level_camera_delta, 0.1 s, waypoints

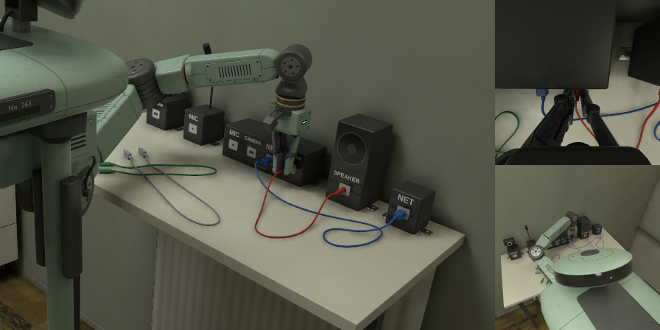R 145 539 1331, 5 100 6, 77 0 -64, 10. Base. Camera 592, 4 38 92, 99 -11 0

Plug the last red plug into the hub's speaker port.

R500500500500500500511 B499500500
